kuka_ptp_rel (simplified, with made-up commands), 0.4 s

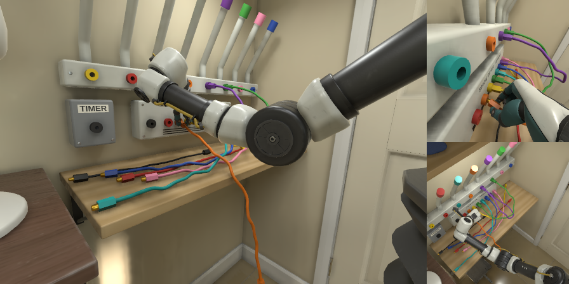R joints 51 10 65 -40 -93 109, 627 -461 898, 47 -25 -85, -40 -92 5, 1, tips 20 40 123, 15 65 127, 7 46 63, -10 44 56, -22 42 51. Torso joints 255. Base. Camera 258 113 979, 40 -90 -20, -91 -41 3

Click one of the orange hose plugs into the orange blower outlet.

PTP_REL {A1 0.18, A2 0.24, A3 0.33, A4 0.18, A5 -0.30, A6 -0.42}
GRIP(0.0)
SET_thumb({thumb_x -2.0, thumb_y -4.4, thumb_z 2.2})
SET_index({index_x -0.6, index_y 3.8, index_z 1.7})
